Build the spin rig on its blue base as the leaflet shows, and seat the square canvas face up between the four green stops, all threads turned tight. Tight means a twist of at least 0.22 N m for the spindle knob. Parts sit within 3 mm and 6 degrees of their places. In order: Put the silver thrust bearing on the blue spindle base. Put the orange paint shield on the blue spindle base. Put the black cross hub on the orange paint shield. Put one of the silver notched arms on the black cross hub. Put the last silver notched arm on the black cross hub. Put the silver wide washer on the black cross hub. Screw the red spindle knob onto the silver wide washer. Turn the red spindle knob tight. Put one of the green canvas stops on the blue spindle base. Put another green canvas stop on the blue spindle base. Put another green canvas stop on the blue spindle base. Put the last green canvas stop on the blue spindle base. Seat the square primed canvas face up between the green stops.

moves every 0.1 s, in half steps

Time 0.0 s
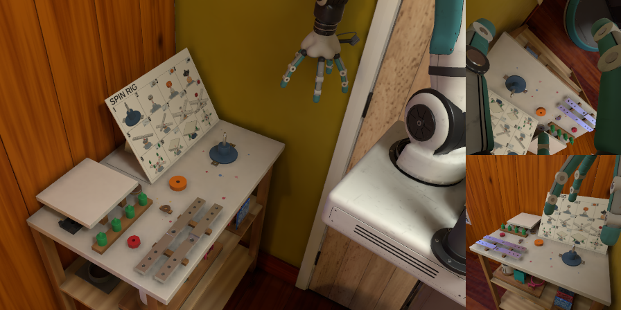C540 R569649518500600500437500422158t500410647i585472647m553573647r447573647l415472647e596522443

R503498499
R503504499
R501516498e500518500
R501532498e501536498
R501544498e500546500
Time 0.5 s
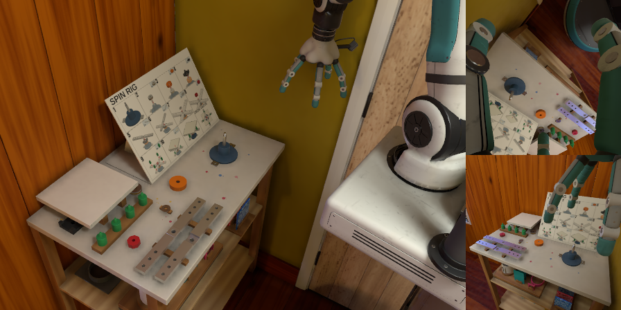C540 R569655517500600500437500422158t500410647i585472647m553573647r447573647l415472647e596526444

R503552499e498546506
R503552499e498544506
R503542499e500542500
R503538499e501542498
R501540498e501542498
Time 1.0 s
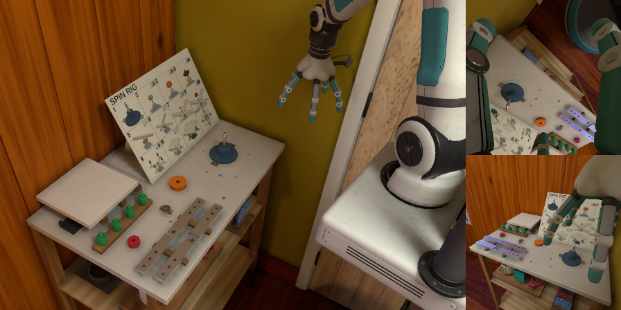C540 R569667517500600500437500422158t500410647i585472647m553573647r447573647l415472647e596538444

R501538498e501542498
R503526499e503536492
hold
hold
hold
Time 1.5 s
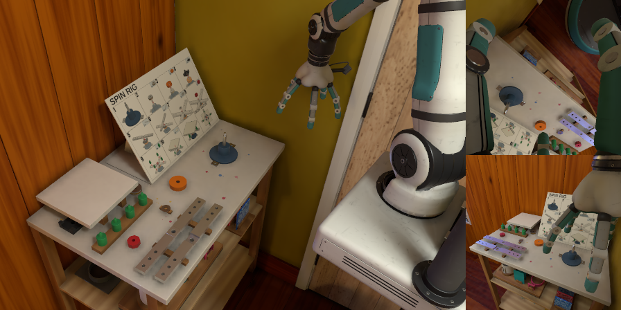C540 R570672517500600500437500422158t500410647i585472647m553573647r447573647l415472647e596545443

hold
hold
B501501500
B504507500
B509518501
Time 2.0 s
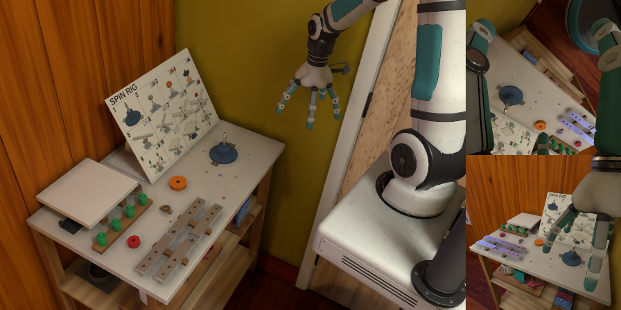C540 R568672517500600500437500422158t500410647i585472647m553573647r447573647l415472647e595544443

B515530501
B521541501
B525549501
R496500499 B528554502
B529557502
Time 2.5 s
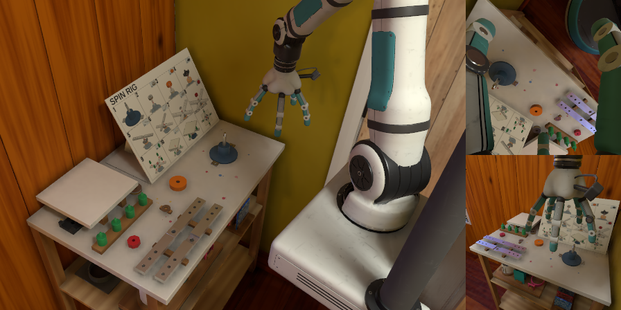C540 R542672505500600500438500422158t500410647i585472647m553573647r447573647l415472647e572544433

B528557502
B527553502
B524547502
B520539501
B515529500
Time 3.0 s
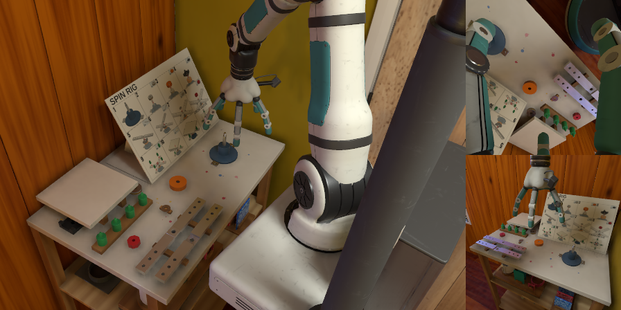C540 R515672493500600500438500422158t500410647i585472647m553573647r447573647l415472647e545544420

B509517500
hold
hold
hold
hold
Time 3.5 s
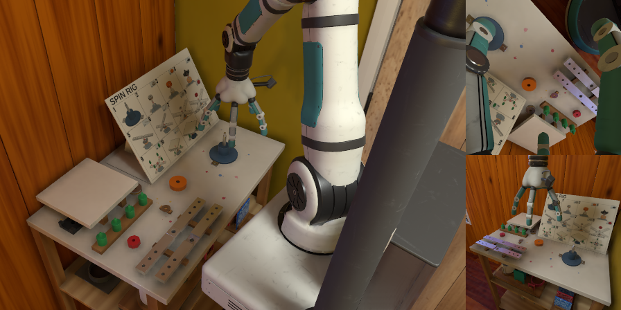C540 R514672492500600500438500422158t500410647i585472647m553573647r447573647l415472647e541544418

hold
R495514515500516500500
R491528533500532500500
R484544552500546500500
R479550560500554500500
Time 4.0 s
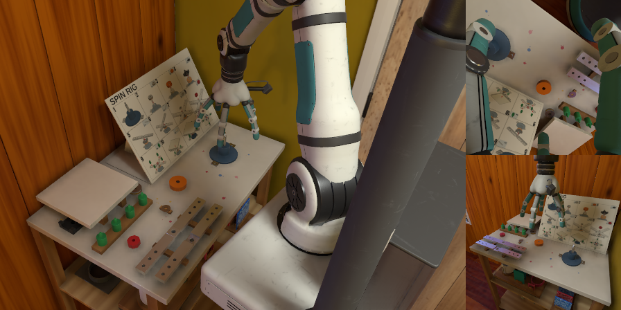C540 R511677498500600500423500436158t500410647i585472647m553573647r447573647l415472647e538548426

R478554562502558501500
R478554562502560501500
R478556562502560501500
R478556564502560501500
R478554564502560501500
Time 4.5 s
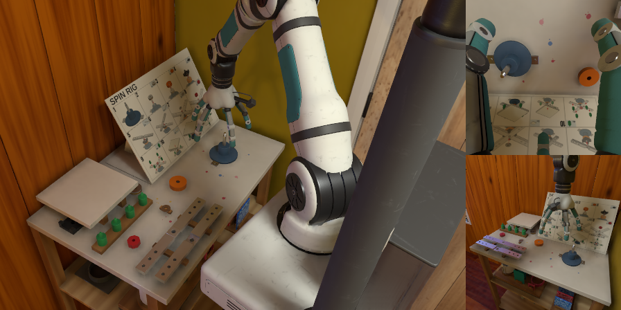C540 R504694517500600499400500491158t500410647i585472647m553573647r447573647l415472647e531562444

R478554562502558501500
R479552560502558501500
R480552559502556501500
R481552548502548501500
R484554539502538501500
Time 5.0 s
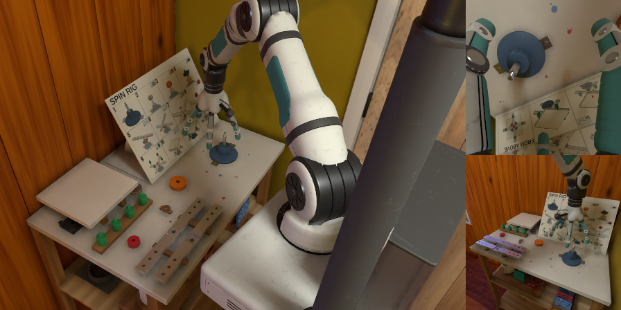C540 R498709533500600499408501539158t500410647i585472647m553573647r447573647l415472647e526580458

R491562526502526501500
R495570515502514501500
R498566506502506501500
R500550500
R501526496
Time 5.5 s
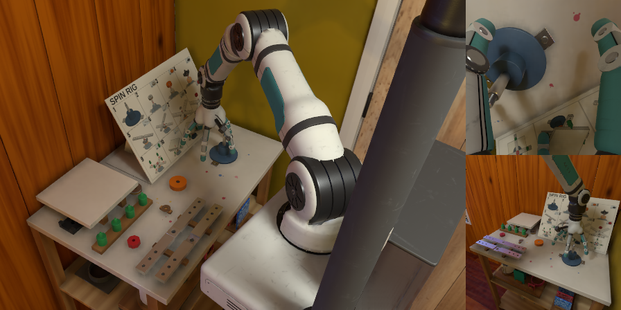C540 R497725536500600500412501548158t500410647i585472647m553573647r447573647l415472647e523594464

hold
R501498498
hold
hold
R492498504
R486498510
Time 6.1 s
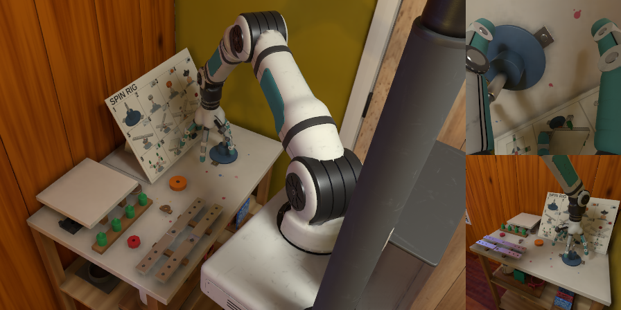C540 R496725537500600500412500548158t500410647i585472647m553573647r447573647l415472647e523595465

R483498511500498500500
R488496511
R494498506500498500500
R497498501
hold
hold
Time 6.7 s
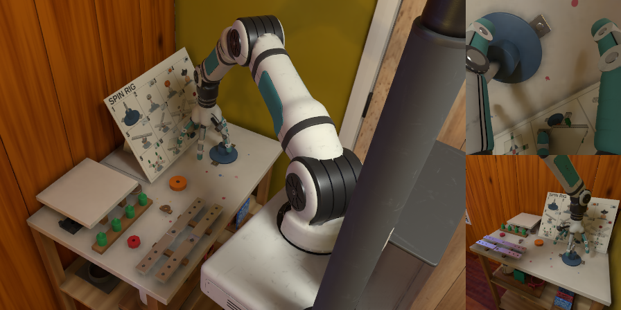C540 R494725539500600500412500547158t500410647i585472647m553572647r447572647l415472647e522598465

R501476496r500502500
R505454493501498503500
R503438491
R500436487500500500500r500499500
R496440488
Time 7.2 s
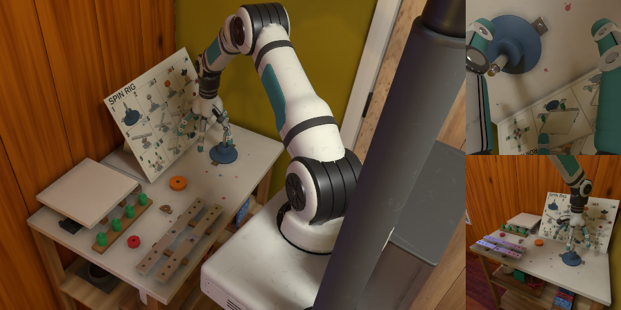C540 R494714537499600501412499547158t500410647i585472647m553572647r447574647l415472647e523589462

R495450490r500499500
R498470493
hold
hold
hold
hold
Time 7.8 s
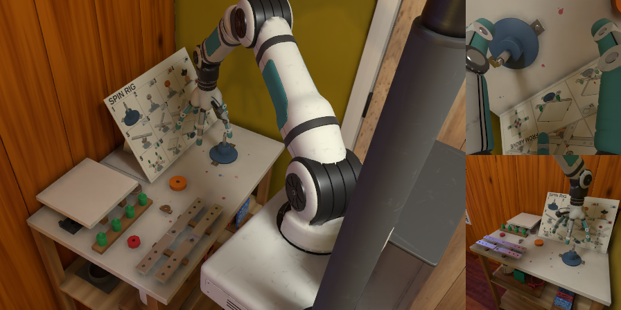C540 R493708536500600500412500547158t500410647i585472647m553572647r447573647l415472647e524584459

hold
R501496496
R503496497
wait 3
Rr494509494
Rr493511493
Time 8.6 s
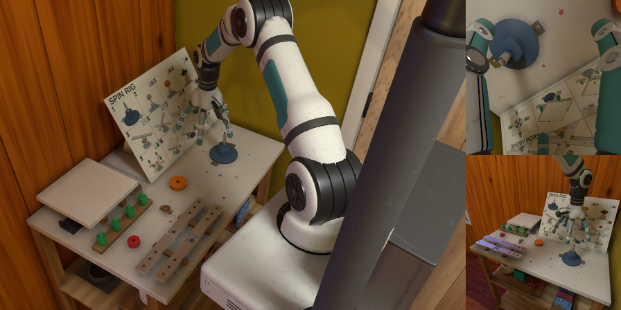C540 R493707536500600500412500547158t500410647i585472647m553572647r446574646l415472647e524584459

Rr492511493
Rr492511492
Rr493509492
Rr495507493
Rr495506493
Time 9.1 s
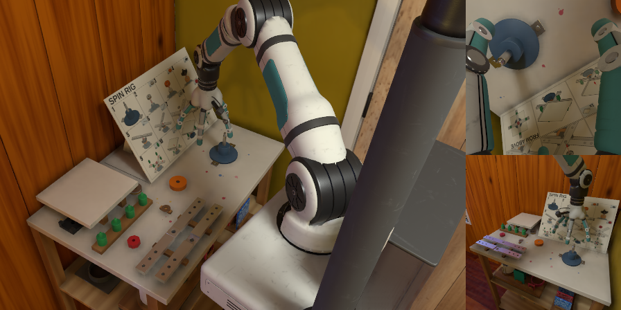C540 R493707536500600500412500547158t500410647i585472647m553572647r435590634l415472647e524584459

R501496498r496505495
hold
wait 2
Ri496501501m498497501l504501501
Ri485505505m491488505l515505505
Rt500521507m491488505
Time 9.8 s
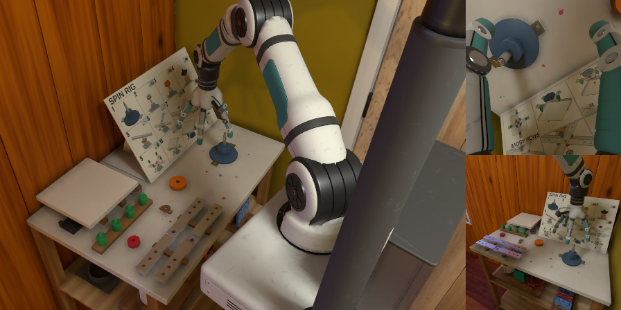C540 R493707536500600500412500547158t500410647i581474648m550569648r431595629l419474648e524584459

Rt500524507i485505504m491487504l515505504
Rt500524506i485505503m491487503l515505503
Rt500525503i485505502m491487502l515505502
Rt500525501i485505501m490487501l515505501
Rt500525499i485505500m490487500l515505500
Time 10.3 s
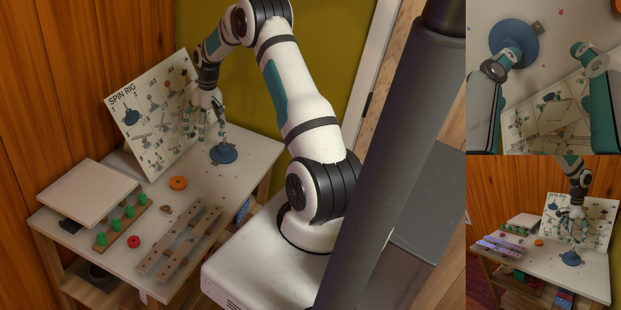C540 R493707536500600500412500547137t500449655i558481653m536549653r431595629l442481653e524584459

Rt500521498i485505500m491487500l515505500
Rt500516497i485505499m491487499l515505499
Rt500511496i485505498m491488498l515505498
Rt500508496i485505497m491488497l515505497
R498498493497500501500t500508495i486505496m491488496l514505496
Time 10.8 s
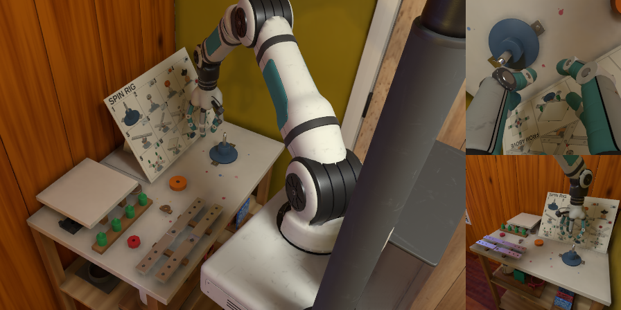C540 R493707536500600500412500547105t500474650i535488651m522530651r431595629l465488651e524584459

R490498469490500505500i486505496m491488496l514505496
R481500440482498510500i488504496m492490496l512504496
R474500410472498514500
R472500391464498517500i496501499l504501499
R471500382459500520500
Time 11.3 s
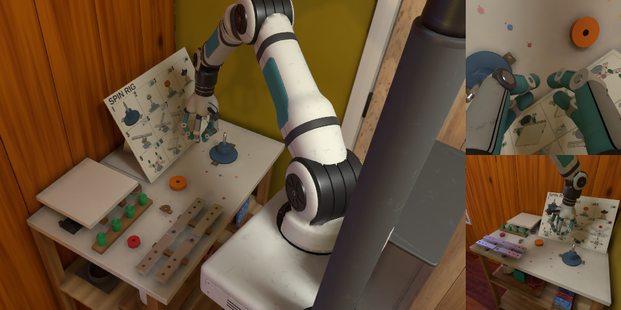C540 R488708518491598481411500546090t500480647i520494647m512517647r431595629l480494647e524581457

R472502380459500520500m500499500
R470502379459498520500
R466502380459498520500
R454502384457498521500
R445504392459500522500
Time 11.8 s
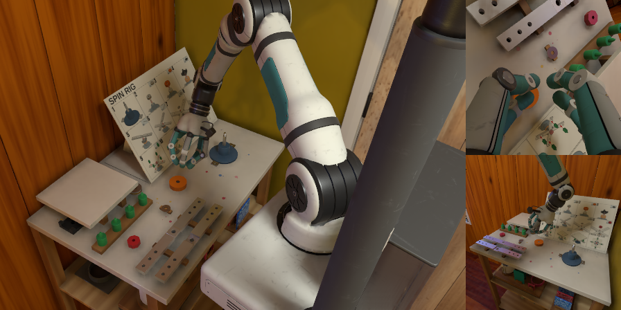C540 R480708489477584451411502545090t500480647i519494647m512516647r431595629l481494647e521581457

R437506406462500518500
R434506422467500516500
R441510444474500514500
R452516460482500510500
R466524477489500507500
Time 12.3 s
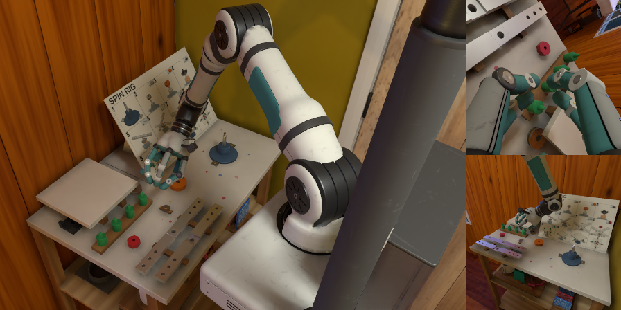C540 R463710468467562429410502544090t500480647i519494647m512516647r431595629l481494647e513591458

R479528488494500504500
R492518497
R499506497
hold
hold
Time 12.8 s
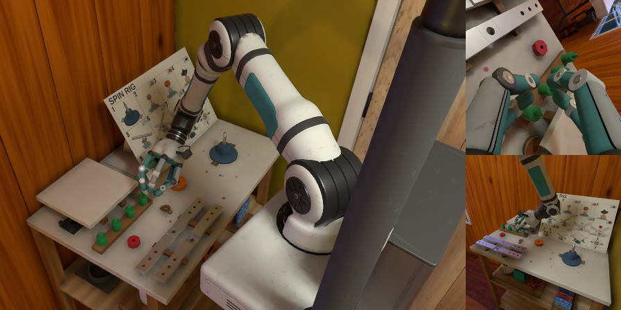C540 R459714466465558427410501544090t500480647i519494647m512516647r431595629l481494647e511595459

R498508499501500498500
R496520499
R492526497
R492526497
R494520498500500500500
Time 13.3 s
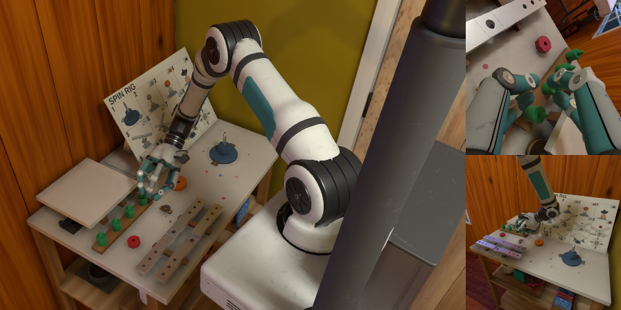C540 R458719466466559427410502543090t500480647i519494647m512516647r431595629l481494647e509600460

R497514497
Rr500498501
Rr499496501
Rr498495502
R501502496r497493502
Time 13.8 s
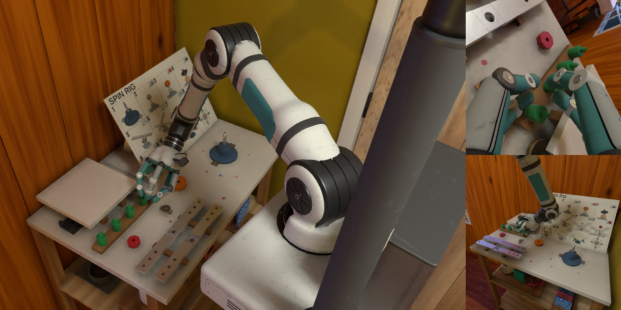C540 R457721466465560428410501544089t500480647i519494647m512516647r433595630l481494647e509601460

R506502496r495494501
R523502495r494495500
R544502496r492497498
R553500495r495501497
R555500489r497503497
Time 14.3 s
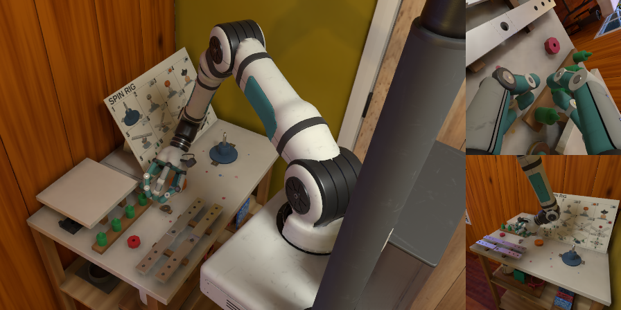C540 R463721466465559427410500543089t500480647i519494647m512516647r429592630l481494647e512599461

R551500482r500505497
R548500477r502505498
R548500477r504503500
R548500479r505499503
R544498484r502497503
